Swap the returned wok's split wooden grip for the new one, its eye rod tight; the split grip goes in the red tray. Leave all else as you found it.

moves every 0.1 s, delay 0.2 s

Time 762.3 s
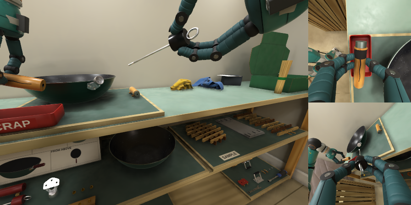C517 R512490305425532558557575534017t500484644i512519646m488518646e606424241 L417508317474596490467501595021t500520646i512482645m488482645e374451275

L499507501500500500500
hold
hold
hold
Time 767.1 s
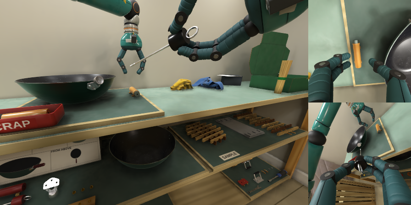C517 R512490305425532558557575534018t500483645i512518646m488517646e606424241 L479511392499600498405499470043t500531646i512470647m488471647e438453330

L500502501
hold
hold
L500505500
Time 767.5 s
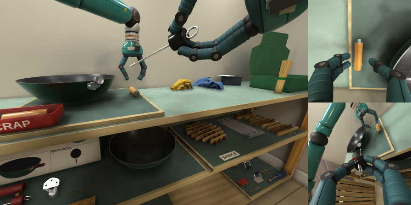C517 R512490305425532558557575534018t500483645i512518646m488517646e606424241 L479515393500600500407500463043t500531646i512470647m488471647e438454330

L501512500t500496500i500505500m500505500e500500499
L501521501t500495500i500506500m500506500e502507501
L502526502t500495500m500506500e502512501
L501529501t500495500i500506500m500506500e501513501
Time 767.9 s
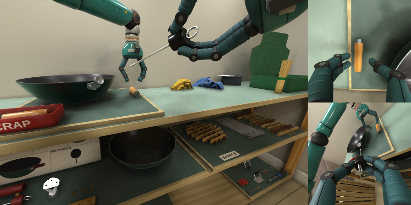C517 R512490305425532558557575534018t500483645i512518646m488517646e606424241 L480518393500600500407500464039t500529646i512472647m488473647e438455331

L500526500t500495500i500506500m500506500e500510500
L500519500t500495500i500506500m500506500
L500513500t500495500i500506500m500506500
Lt500493498i500506498m500506498
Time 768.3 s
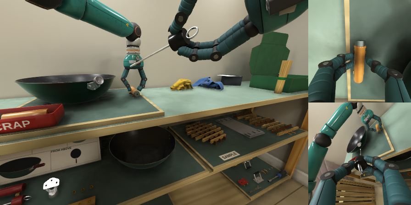C518 R512490305425532558557575534018t500483645i512518646m488517646e606424240 L480529393500600500407500463027t500523646i512478647m488479647e439459331

L499503500t500479491i500517494m500518493
Lt500466481i500527487m500528486
Lt500463478i500530485m500531484
Li500531485m500532484
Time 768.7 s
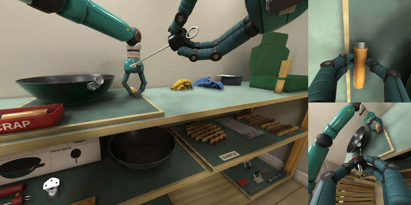C517 R512490305425532558557575534018t500483645i512518646m488517646e606424241 L480532393500600500407500464023t500521645i512481647m488481647e440461331

hold
L499500500
Rt500535480i500469484 L499496500
L499489500
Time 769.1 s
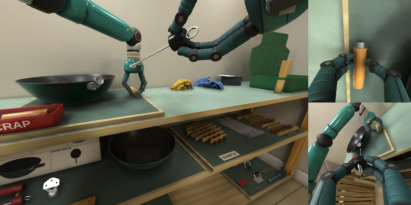C517 R512490305425532558557575534018t500483645i512518646m488517646e606424241 L480532393500600500407500463021t500519644i512481647m488481647e439461331

L500480500501504499500
L501474498502509499500
L499475496503513499500
L499479494503517499500
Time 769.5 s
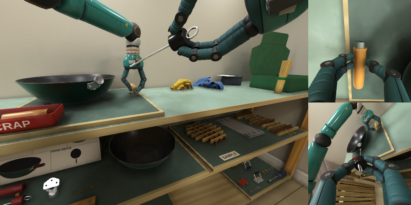C518 R512490305425532558557575534018t500483645i512518646m488517646e606424240 L480525393501600501405501470021t500519644i512481647m488481647e437457331

L498483493504518499500
L498485493504518499500
L498485492503518499500
L499486492503518499500
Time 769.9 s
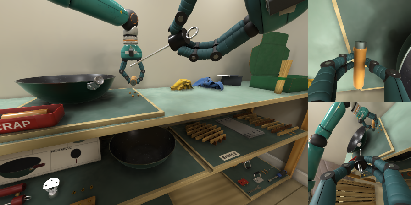C517 R512490305425532558557575534018t500483645i512518646m488517646e606424241 L479518391503600506400503492021t500519644i512481647m488481647e432453329

L499486492503518499500
L498487491504518499500
L497489490504518499500
L498492488503518499500
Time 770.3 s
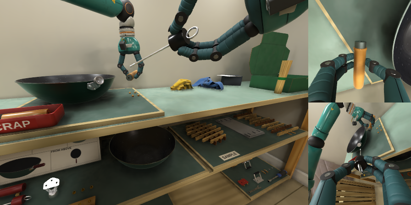C517 R512490305425532558557575534018t500483645i512518646m488517646e606424241 L478511387507599511403504523021t500519644i512481647m488481647e423450326

L499495486503518499500
L499498484503518499500
L498499484504518499500
L499498484504518499500
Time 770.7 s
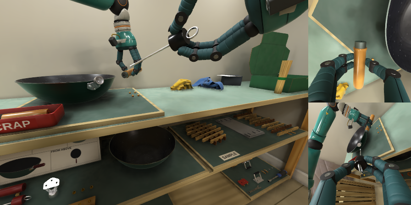C517 R512490305425532558557575534018t500483645i512518646m488517646e606424241 L478508381512598514413504549021t500519644i512481647m488481647e415448322

L499498483503518499500
L499498484503519499500
L498499484503519499500
L498499484503518499500
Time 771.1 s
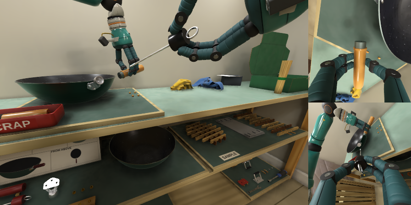C517 R512490305425532558557575534018t500483645i512518646m488517646e606424241 L477507374517597515428502569021t500519644i512481647m488481647e409448319

L498498484504518499500t500465480i500531484
L499498484504518499500
L499498484503518499500
L499498484503518499500
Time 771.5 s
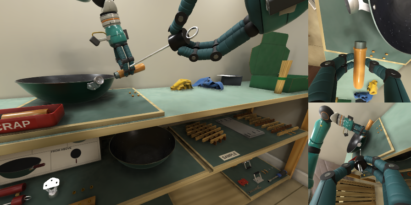C517 R512490305425532558557575534018t500483645i512518646m488517646e606424241 L477507367523596516453497588021t500519644i512481646m488481647e402448314

L498498484503518499500
L498498484504518499500
L499498484504518499500
L499499484503518499500
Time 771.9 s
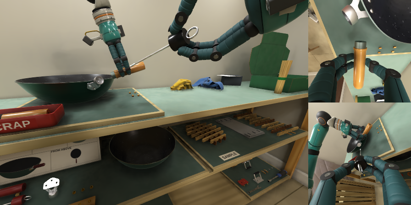C517 R512490305425532558557575534018t500483645i512518646m488517646e606424241 L476506360529595514479492597021t500519644i512481646m488481647e397447310

L499499484503518499500
L498498485503518499500
L497498485504518499500
L496499485504518499500
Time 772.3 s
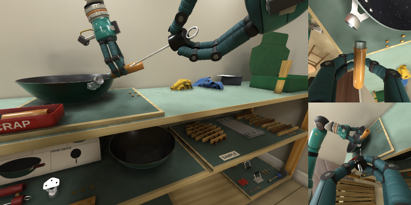C517 R512490305425532558557575534018t500483645i512518646m488517646e606424241 L476505353533594511502488599021t500519644i512481646m488481647e394447307

L494501486503518499500
L492502487503518499500
L490502488504518499500
L490502489504518499500
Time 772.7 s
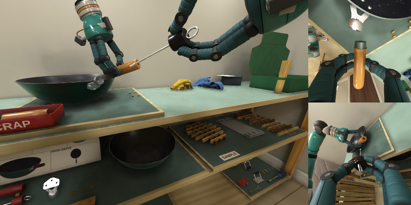C517 R512490305425532558557575534018t500483645i512518646m488517646e606424241 L473505346537593506532481593021t500519644i512481646m488481647e389446301

L490503491503515499500
L490504494502511499500
L493504498501506500500
L495503501
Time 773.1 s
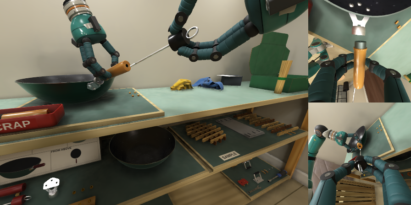C517 R512490305425532558557575534018t500483645i512518646m488517646e606424241 L469506343539592502550476583021t500519644i512481646m488481647e386446297

hold
L499501500
hold
L500500500
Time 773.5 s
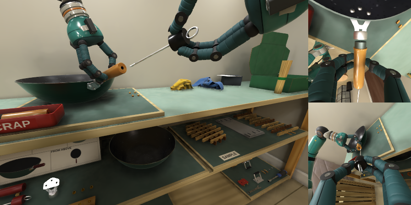C517 R512490305425532558557575534018t500483645i512518646m488517646e606424241 L467508342539592501553476581021t500519644i512481646m488481647e385446296

hold
R499500501 L500501501499500499500
R498501502 L499502501499501498500
R496502503 L496503502t500466481m500533483
R495502504 L494503504
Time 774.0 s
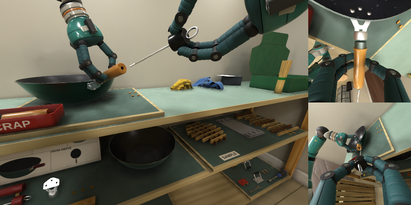C517 R512490305425532558557575534018t500483645i512518646m488517646e605424241 L467508343540592501553476581021t500519644i512481646m488481647e385446296

R494502504 L494503505
R494502504 L495502504
R496502503
R498501502
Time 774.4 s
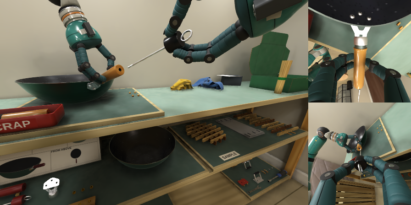C517 R509491307425532557557575534018t500483645i512518646m488517646e603424244 L465509344541591500553476581021t500519644i512481646m488482647e385446295

hold
hold
hold
R498500502500499501500
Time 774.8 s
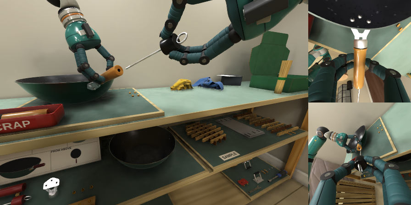C517 R508492308425532558557575534018t500483645i512518646m488517646e602424245 L465509345541591500553476581021t500519644i512481646m488482647e385446295

R496501504499498501500
R494502505499498500500
R491502506500498500500
R489503508
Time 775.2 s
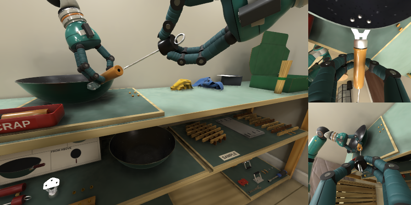C517 R507492309423532556556576534018t500483645i512518646m488517646e602426246 L465509345541591500553476581021t500519644i512481646m488482647e385446295

R487505510
R482508515e480503519
R477510519e474505523
R474512521e471507524
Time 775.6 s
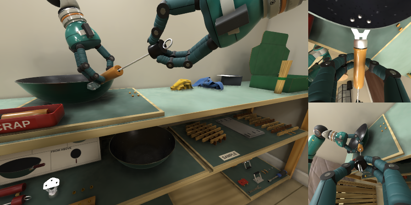C517 R500494314422531555555576535018t500483645i512518646m488517646e597428253 L465509344541591500553476581021t500519644i512481646m488482647e385446295

R473512522
R473512522501501499500
R474511521501502499500
R478509517
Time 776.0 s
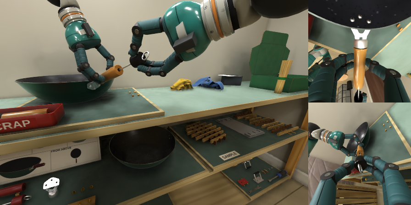C517 R489499323423531555556576535018t500483645i512518646m488517646e584432263 L465509345541591500553476581021t500519644i512481646m488482647e385446295

R484507512500502500500
R491504508
R496503505
R498502502
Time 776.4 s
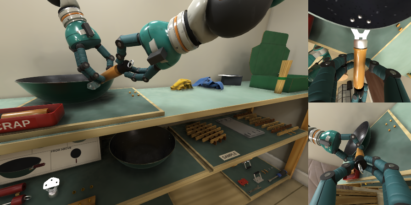C517 R481502329424531557556575534018t500483645i512518646m488517646e576434267 L465509345541591500553476581021t500519644i512481646m488482647e385446295

hold
hold
R501501501487506509500t500534480i500470484m500472486
R501501501474511519500t500533482i500471485m500473487
R501501501466515526500
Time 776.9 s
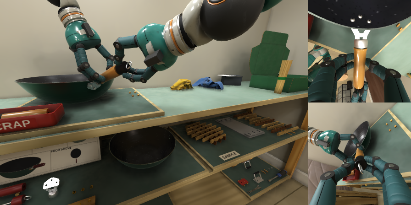C517 R480503329424531557555577532018t500483645i512518646m488517646e576436268 L465509345541591500553476581021t500519644i512481646m488482647e385446295

R500502501461517530500t500531483i500472486m500474488e516521501
R500502500458518532500
R500502500458518532500t500531484i500473487
R500502500458518531500t500530484
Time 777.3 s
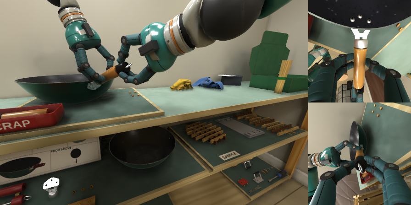C517 R481502330424531557520595475018t500483645i512518646m488517646e584446268 L465509345541591500553476581021t500519644i512481646m488482647e385446295

R500502500458518532500
R499502500458518532500
R500502500458517532500m500475489
R499501501458517532500
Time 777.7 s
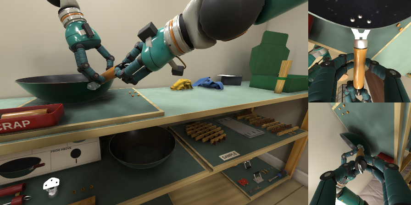C517 R481503330424531558467558425018t500483645i512518646m488517646e589456268 L465509344541591500553476581021t500519644i512481646m488482647e385446295

R499501501458518532500
R499502500458518532500
R499502500458518532500
R499502501458518531500
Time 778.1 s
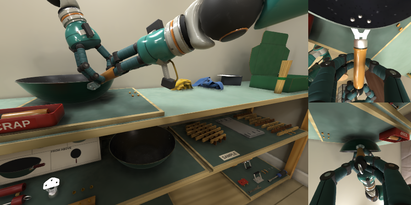C517 R481502331424531557436483425018t500483645i512518646m488517646e593467267 L465509344541591500553476581021t500519644i512481646m488482647e385446295

R499501501458518531500
R499501501458518532500e501529496
R499501501459518532500
R498501501459518531500
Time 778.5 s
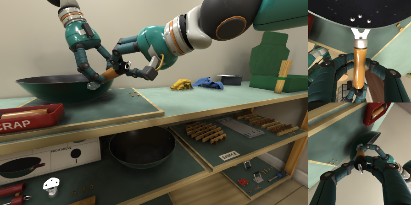C517 R481502331424532557443425466018t500483645i512518646m488517646e594475266 L465509345541591500553476581021t500519644i512481646m488482647e385446295

R498501500458518531500
R498500501458518531500e490538493
R498500501458518532500
R497500501459518532500
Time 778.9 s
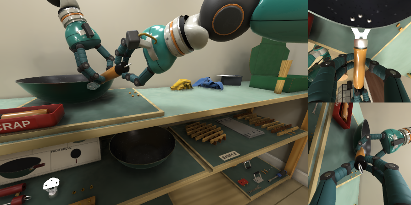C517 R482503331424532557492409541018t500483645i512518646m488517646e592495263 L465509345541591500553476581021t500519644i512481646m488482647e385446295

R498500501459518531500e481535491
R498499501458518531500
R498499502458518531500
R498500502458518531500
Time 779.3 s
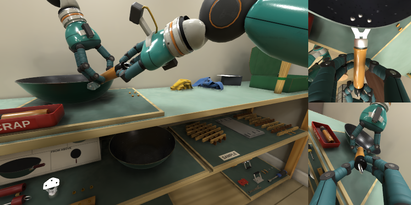C517 R482503331424531557537449578018t500483645i512518646m488517646e586507260 L465509345541591500553476581021t500519644i512481646m488482647e385446295

R498500502459518530500t500523489i500479491m500481492
R498499502463517527500t500508497i500493498m500493498e473522492 Lt500466482i500531484m500533482
R498500502470514522500t500499500i500501500m500501500
R498500502482508513500t500498500i500502500m500502500
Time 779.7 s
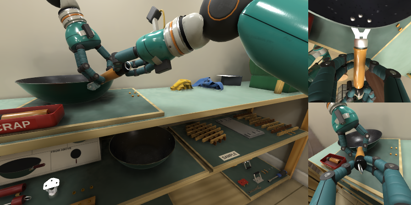C517 R482503332424532557565533568018t500482645i512518646m488517646e572523254 L465510345541591501553476581021t500519644i512481646m488482647e385446295

Rt500498500i500503500m500503500
R498500501499501501500t500497500i500504500m500504500
Rt500493500i500507500m500507500
Rt500493500i500505500m500505500
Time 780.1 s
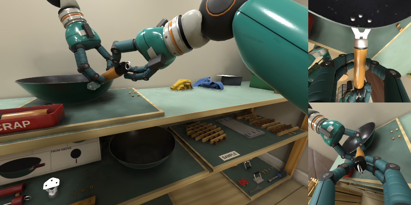C517 R482503332424532557563558552024t500479645i512520646m488520646e569525253 L465510345541591500553476581021t500520645i512482646m488482646e385446295

Rt500496500
hold
hold
hold
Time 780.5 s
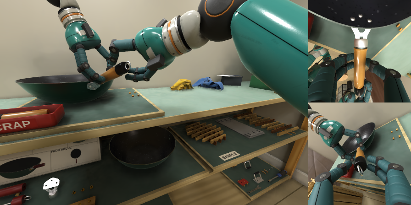C517 R482502332424532557563558552036t500472645i512526646m488526646e568525253 L465509345541591500553476581021t500520645i512482646m488482646e385446295

R501499499
hold
R500500500
hold
R500500500507497495500
R501500500519492486500
R501501499530487478500
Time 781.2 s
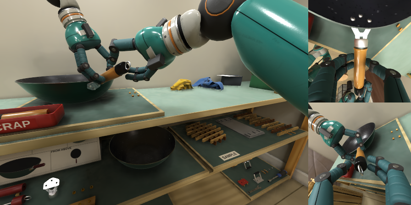C517 R482502332424532557563558552036t500472645i512526646m488526646e568525253 L465509345541591500553476581021t500520645i512482646m488482646e385446295

R501501499537484472500e528476510
R501501500540483470500
R501501500541482469500
R501501500541482469500e524467510
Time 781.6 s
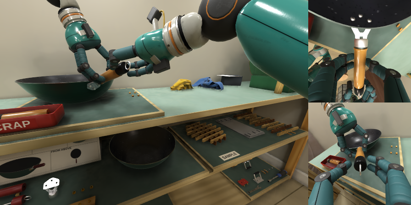C517 R482502332424532557563511577037t500472645i512526646m488526646e577519256 L465509345541591500553476581021t500520645i512482646m488482646e385446295

R501500500541482469500
R501500500541482469500
R501501499541481469500e516462509
R501500499541482469500
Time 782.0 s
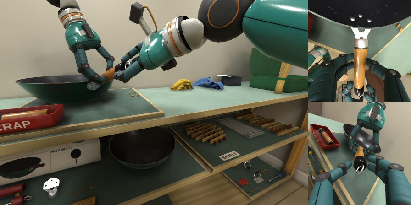C517 R482503332425532557523431568037t500472645i512526646m488526646e589501261 L465510345541591500553476581021t500520645i512482646m488482646e385446295

R501500500541482469500e510461508
R500500500541482469500
R501500500541482469500
R501500500541482469500
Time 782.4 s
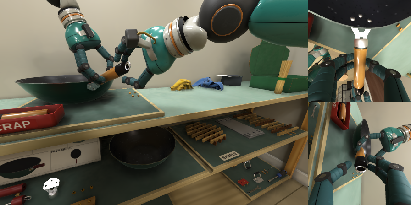C517 R481503331424532557476405520037t500472645i512526646m488526646e593489264 L465510345541591500553476581021t500520645i512482646m488482646e385446295

R501499500541482468500e499465505
R500500500541483468500
R500500500541483469500
R500500500541482469500
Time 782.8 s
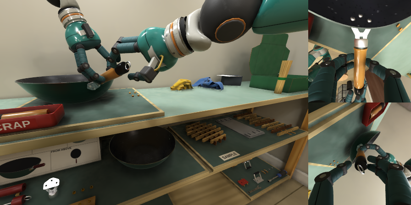C517 R481503331424532557439435454037t500472645i512526646m488526646e594474266 L465510345541591500553476581021t500520645i512482646m488482646e385446295

R500499499540482469500
R500500499540483469500
R500500499541483468500e492475502
R500499500541482468500t500505500i500496500m500496500
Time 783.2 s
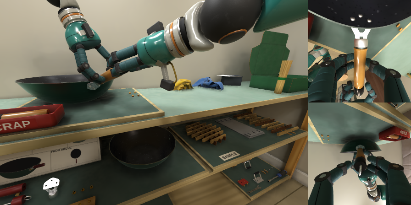C517 R481503330424531557446517418037t500472645i512526646m488526646e591461268 L465510345541591500553476581021t500520645i512482646m488482646e385446295

R500499500541482469500
R500500500540483469500t500505500i500496500m500496500
R500500499540483468500t500505500i500496500m500496500e485473501
R499499499541482468500t500499500i500496500m500496500
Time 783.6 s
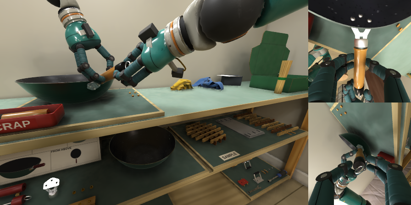C517 R481503330424531557483575437031t500476645i512524646m488523646e588454268 L465509345541591500553476581021t500520645i512482646m488482646e385446295

R499499499541482468500t500499500i500496501m500496501e480472500
R500500500538484471500i500496501m500496501
R500499500533486474500i500495500m500495500
R500500500517493487500i500494500m500494500
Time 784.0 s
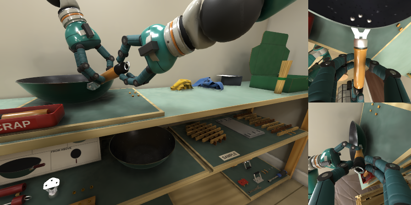C517 R481503330424532557536593496026t500476646i512519646m488519647e581442268 L465509344541591500553476581021t500520645i512482646m488482646e385446295

R500500500492503506500i500494500m500499500
R500500500473512521500t500502499i500499499m500498499
R500500500463516529500t500514495i500492496m500489495
R500501500459517532500t500526489i500484492m500478490
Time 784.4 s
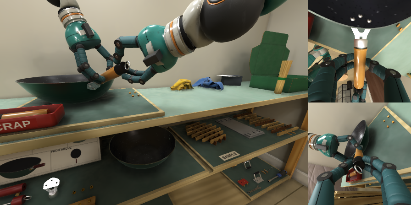C517 R481503330424532557550584521023t500476646i512514647m488516648e578438268 L465509344541591500553476581021t500520645i512482646m488482646e385446295

R500501500459518532500t500526488i500483492m500477489
R501500500459518532500t500523491i500486494m500479491
R500500500459517532500t500522491
R501500501459517532500e509520499
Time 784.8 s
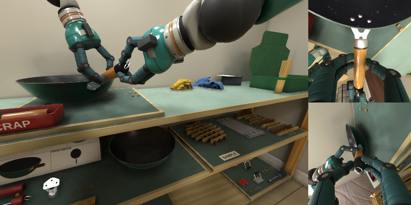C517 R481503330424532557500587451018t500479645i512512645m488516647e587452268 L465509344541591500553476581021t500520645i512482646m488482646e385446295

R501500501459518531500
R500500501459518531500
R500500501459518531500
R500500501459518531500t500523490i500485494m500477490
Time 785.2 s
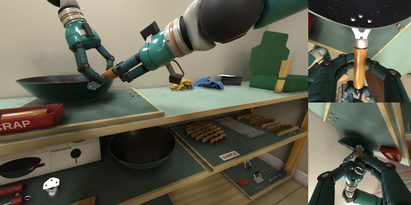C517 R481503330424532557452531418018t500479645i512512645m488516647e591460268 L465509345541591500553476581021t500520645i512482646m488482646e385446295

R500500501460519531500
R500501501460519531500t500526488i500483492m500475489
R501501501459518531500t500529486i500480491m500473487
R501501501459518531500t500531484i500479490m500471486
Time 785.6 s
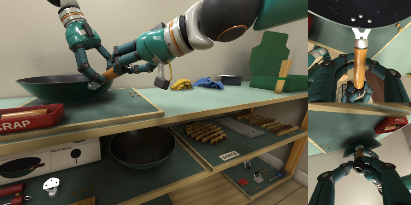C517 R481503330424532557435463434018t500479645i512512645m488516647e593468267 L465509345541591501553476581021t500520645i512482646m488482646e385446295

R500502502459518531500
R500502501458518531500i500480490
R500503501458518530500
R500503501459518530500e492537493
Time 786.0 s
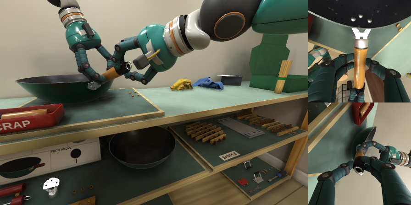C517 R481502331424531557457410491017t500479644i512511645m488516647e594482265 L465509345541591501553476581021t500520645i512482646m488482646e385446295

R499503501458518530500
R499503501458518530500
R498503500458518530500
R498503500458518530500
